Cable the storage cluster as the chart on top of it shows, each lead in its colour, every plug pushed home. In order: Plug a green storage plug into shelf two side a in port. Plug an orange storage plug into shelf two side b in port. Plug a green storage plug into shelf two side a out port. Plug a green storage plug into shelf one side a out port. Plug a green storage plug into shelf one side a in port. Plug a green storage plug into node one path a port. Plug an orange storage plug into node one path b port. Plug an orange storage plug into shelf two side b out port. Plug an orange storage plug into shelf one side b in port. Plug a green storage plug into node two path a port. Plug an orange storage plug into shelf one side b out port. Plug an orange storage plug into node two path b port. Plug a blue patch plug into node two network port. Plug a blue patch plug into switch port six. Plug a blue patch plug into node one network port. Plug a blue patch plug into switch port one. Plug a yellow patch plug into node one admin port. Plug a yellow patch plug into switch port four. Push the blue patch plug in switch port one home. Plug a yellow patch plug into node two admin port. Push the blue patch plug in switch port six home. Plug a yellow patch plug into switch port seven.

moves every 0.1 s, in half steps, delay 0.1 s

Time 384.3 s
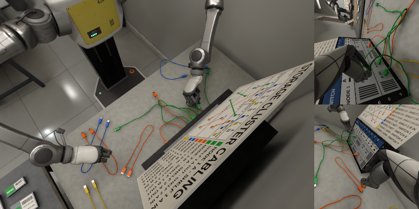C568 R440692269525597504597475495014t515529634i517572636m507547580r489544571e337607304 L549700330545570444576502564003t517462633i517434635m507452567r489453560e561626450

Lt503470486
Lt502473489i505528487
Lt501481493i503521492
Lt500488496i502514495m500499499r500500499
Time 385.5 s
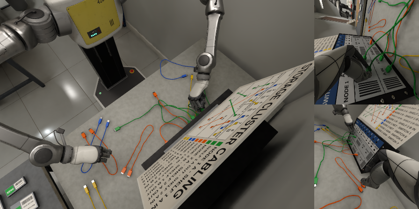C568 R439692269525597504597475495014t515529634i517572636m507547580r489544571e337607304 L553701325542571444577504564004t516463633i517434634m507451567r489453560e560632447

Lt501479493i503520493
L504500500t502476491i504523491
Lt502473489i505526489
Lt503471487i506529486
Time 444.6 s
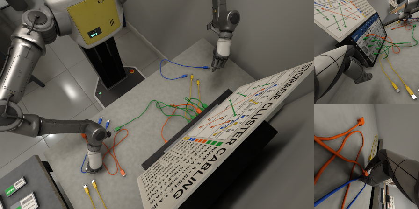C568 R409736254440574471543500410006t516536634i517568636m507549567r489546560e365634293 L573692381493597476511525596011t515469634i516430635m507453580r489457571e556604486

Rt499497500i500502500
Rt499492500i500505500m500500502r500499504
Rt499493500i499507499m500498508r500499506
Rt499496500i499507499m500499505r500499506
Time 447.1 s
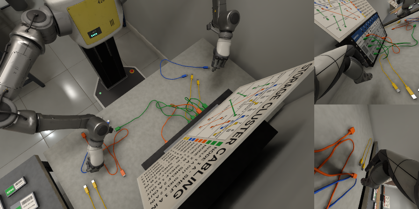C568 R413723257437571469543499410014t515529634i516572635m507547580r489543571e367627293 L573692381493597476511525596011t515469634i516430635m507453580r489457571e556604486

R480528494500468500500
R476532494500464500500e446526507
R476534494500464500500
R478536494500466500500
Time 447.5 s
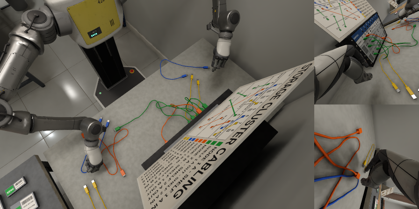C568 R410729256444571456562500421014t515529634i516572635m507547580r489543571e359630294 L573692381493597476511525596011t515469634i516430635m507453580r489457571e556604486

R486534496500478500500
R494530500
R498518500
hold
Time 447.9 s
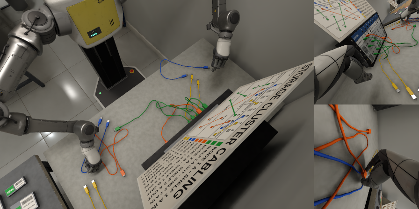C568 R408736254452570448573500432014t515529634i516572635m507547580r489543571e354634295 L573692381493597476511525596011t515469634i516430635m507453580r489457571e556604486

hold
hold
Rt500501500i500498500
Rt501504500i501495500
hold
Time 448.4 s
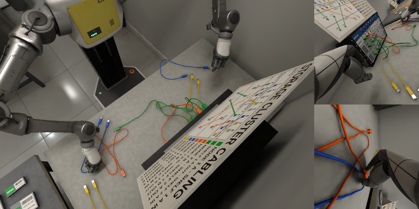C568 R408737254452570448573500432014t515529634i516572635m507547580r489543571e354634295 L573692381493597476511525596011t515469634i516430635m507453580r489457571e556604486

Ri501495500
Rt501503501i501494500
Rt501503500i501493499
R496502502t501504500i501492499
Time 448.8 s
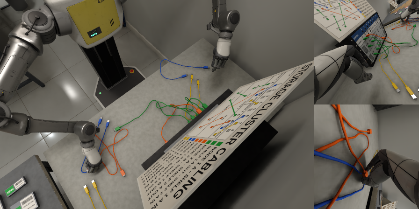C568 R408737254452570448574500432009t516533634i516570636m507547580r489543571e354634295 L573692381493597476511525596011t515469634i516430635m507453580r489457571e556604486

Rt501506500i501491499
hold
Rt500502499i501495498
Rt501512496i502486495m500500498r500501499
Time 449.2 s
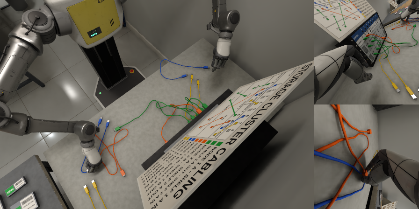C568 R408736254452570448574500432005t516535635i516567637m507547580r489543571e354634295 L573692381493597476511525596011t515469634i516430635m507453580r489457571e556604486

Rt502522491i504476490m500500496r500500497
R496500502t503528489i505472488
R498488502t503526489m500500497r500500497e492500502
R498476502t502525490i505472488m500500497r500500497e482498504
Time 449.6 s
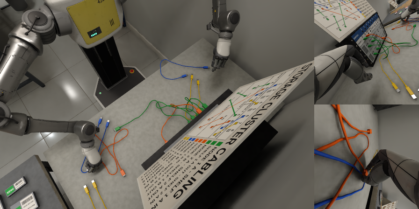C568 R408736254452571448574500432003t516537634i517565636m507547577r489543568e353634296 L573692381493597476511525596011t515469634i516430635m507453580r489457571e556604486

R498470500t502521492i503476490m500500497r500500497e482494504
R498472500t501513496i501483494m500500497r500500497e492486502
R498482502t501511497i501486496m500500497r500501497e498494500
Rt501511497m500500497r500501497e500500500
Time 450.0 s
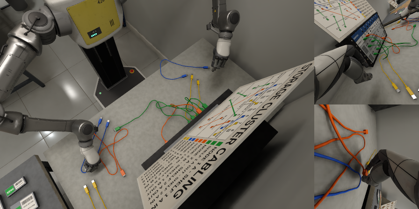C568 R408731254452571448574500432003t516537634i517565636m507547574r489543565e350632296 L573692381493597476511525596011t515469634i516430635m507453580r489457571e556604486

Rt501512496m500500497r500501497
Rt501513496m500500497r500501498
R500494500t502515495i502485494m500501497
R500478500500498500500t502516495i502484494r500502499
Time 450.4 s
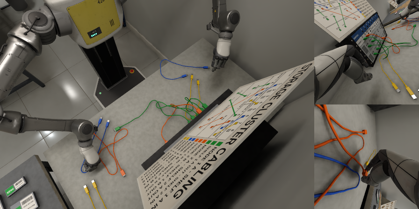C568 R408731254452571448573500432004t516536634i518565636m507547570r489545561e349632297 L573692381493597476511525596011t515469634i516430635m507453580r489457571e556604486

R506464502500496500500t502517495 L498498502
R524462512500486498500t502517494i502484494
R544468521498474498500t502517494e504480498
R571472535498460500500
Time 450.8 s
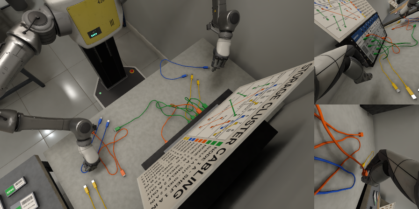C568 R410725255455571446577500436004t516536634i517565636m507548568r489547560e347629297 L573692381493597476511525596011t515469634i516430635m507453580r489457571e556604486

R591474543500450500500t503518494i503482493
R601480547500442500500t503521492i504478491
R605484548500438498500t503525491i504475490e526494494
R607490548500438498500t504528489i505472488
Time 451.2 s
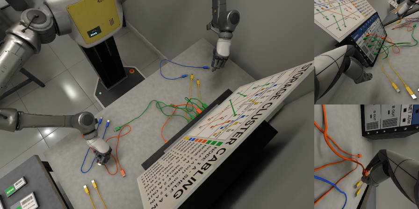C568 R430720263476570433594500466004t516536634i517565636m507548568r489547560e350627296 L573692381493597476511525596011t515469634i516430635m507453580r489457571e556603486

R609494548500438498500t504531487i503469485
R609498546500438498500t505534485i499466482e538516491
R607502544500438498500t506534484e542522491
R609506544502438498500t505534484i506467483e540538493 Le502502492
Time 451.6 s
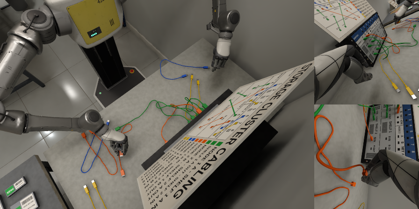C568 R458719274513570429598499517004t516537634i518564636m507548568r489547560e360629294 L573692381493597476511525596011t515469634i516430635m507453580r489457571e556604486

R607512544502438498500t506534484e532564498
R601514539502442498500t506534485i506466483e528592502
R588516527502450498500t506533485
R570516501502466498500t506534484
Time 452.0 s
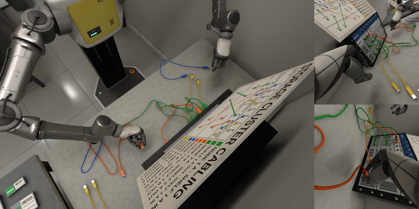C568 R480721282539570440584499554003t516537634i517564636m507548568r489547560e366639294 L574692381493597476511525596011t515469634i516430635m507453580r489457571e556603486

R554508475500482498500
R540508469
R526504476
R512500488
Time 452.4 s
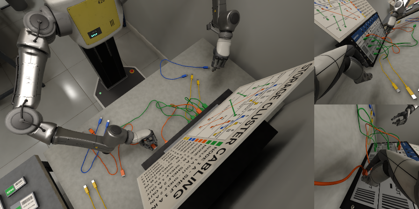C568 R493724280549570448574498567003t516537634i517564636m507548568r489547560e371656296 L573692381493597476511525596011t515469634i516430635m507453580r489457571e556604486

R502498496t505530487i506470486
Rt504522492i504478491m500501499r500500499
Rt504516495i503484495
R500498500
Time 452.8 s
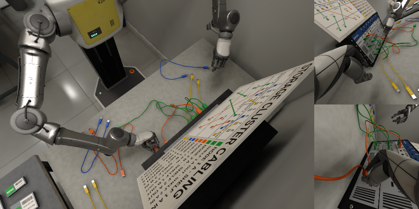C568 R495724278549569448574498567004t516537634i517565636m507549567r489547560e373657296 L573692381493597476511525596011t515469634i516430635m507453580r489457571e556604486

R504500494500502500500
R508500488500504500500t504516495i502483494
R510500488
R508498490
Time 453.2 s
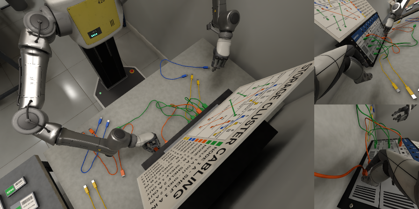C568 R496724276548570447575498566005t516536634i517565636m507549567r489547560e374658296 L573692381493597476511525596011t515469634i516430635m507453580r489457571e556604486

R506498490
R506498490
Rt504520493i503480493r500500501
Rt505524491i504477491m500499501
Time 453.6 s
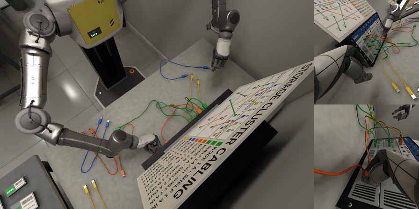C568 R497725274548570447575498566005t516536634i517565636m507549567r489547560e376659297 L573692381493597476511525596011t515469634i516430635m507453580r489457571e556604486

Rt505527489i505474489
Rt506530487i506471486
R504498494t506534484i507466483
R506498492t506534484
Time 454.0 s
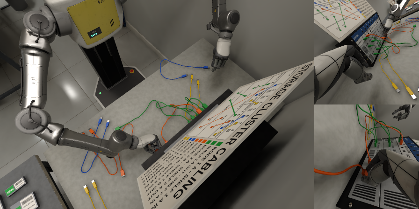C568 R497725274548570447575498566003t516537634i517564636m507548568r489547560e376659297 L573692381493597476511525596011t515469634i516430635m507453580r489457571e556604486

R508496488t506534484i507467483
R510498486t506534484
R512498484t504533485i507466483
Rt504534485
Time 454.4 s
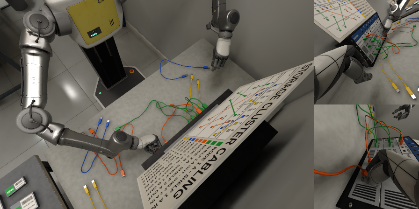C568 R498725274548570447575498566004t516536634i517563635m507548568r489547560e377660297 L573692381493597476512525596011t515469634i516430635m507453580r489457571e556604486

Rt504534484
Rt504534485
Rt504534485
Rt504534485
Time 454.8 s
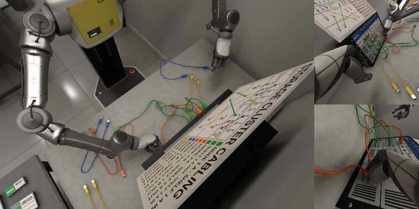C568 R498725274548570447575498566004t516536634i517563635m507548568r489547560e377660297 L573692381493597476511525596011t515469634i516430635m507453580r489457571e556604486

Rt504534485
Rt504534485
Rt504534485
Rt504534485
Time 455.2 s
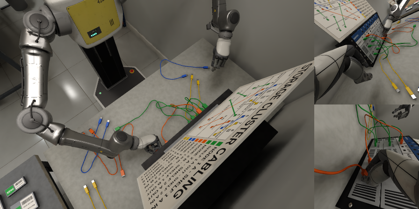C568 R498725274548570447576498565003t516536634i517563635m507548568r489547560e377660297 L573692381493597476511525596011t515469634i516430635m507453580r489457571e556604486

Rt504534485
Rt504534485
Rt504534485
Rt504534485
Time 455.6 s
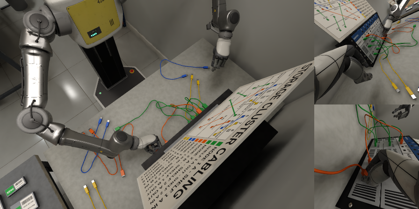C568 R498725274548570447576498565003t516536634i517564635m507548568r489547560e377660297 L573692381493597476511525596011t515469634i516430635m507453580r489457571e556604486

Rt504534485
Rt504534485
R506496484t504534485
Rt504534485
R506494484t504534485
R510492486t504534485
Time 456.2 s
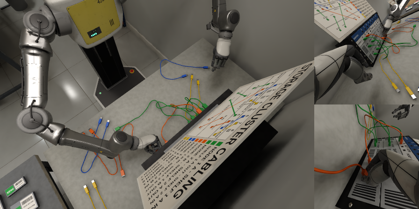C568 R498725274548570448575497566003t516537634i517564635m507548568r489547560e377660297 L573692381493597476511525596011t515469634i516430635m507453580r489457571e556604486

R512492488t504534485
R514496488t504534485
R512498488t504534485
R510500484t504534485
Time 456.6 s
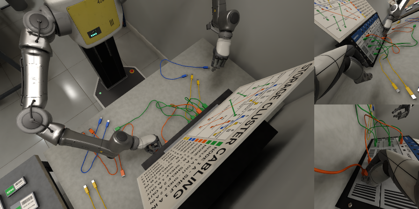C568 R498725274548570447576498565004t516536634i517563635m507548568r489547560e378659297 L573692381493597476512525596011t515469634i516430635m507453580r489457571e556604486

R508500482t504534485
R506496480t504534485
R508494482t504534485
R510490484t504534485
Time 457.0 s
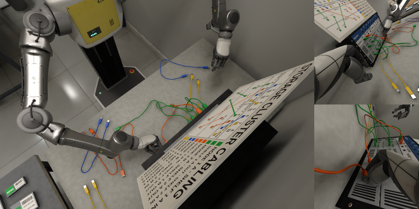C568 R498725274548570448575498566003t516537634i517564635m507548568r489547560e377660297 L573692381493597476511525596011t515469634i516430635m507453580r489457571e556604486

R512492484t504534485
R512494484t504534485
R512496484t504534485
Rt504534485
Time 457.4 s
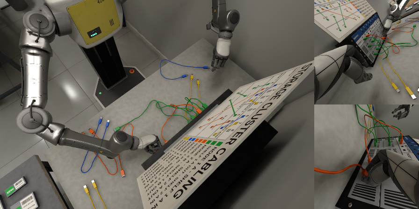C568 R498725274548571448576498566003t516537634i517564635m507548568r489547560e378659297 L573692381493597476511525596011t515469634i516430635m507453580r489457571e556604486

Rt504534485
Rt504534485
R510496484t504534485
R510496482t504534485
R508496480t504534485
R508494482t504534485
R512490484t504533485
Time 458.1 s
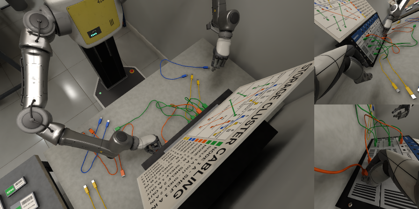C568 R498725274548570448576497565003t516537634i517564636m507548568r489547560e377659297 L573692381493597476511525596011t515469634i516430635m507453580r489457571e556604486

R514492486t504533485
R516494486t504534485
R516498486t504534485
R512500482t504534485
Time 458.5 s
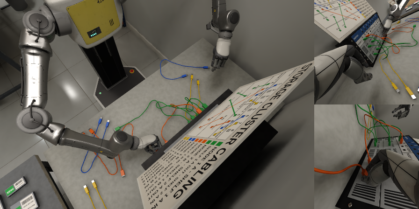C568 R498725274548570447576498565003t516536634i517564635m507548568r489547560e378659297 L573691381493597476512525596011t515469634i516430635m507453580r489457571e556604486

R510498480t504534485
R508496478t504534485
R510492480t504534485
R514490482t504533485
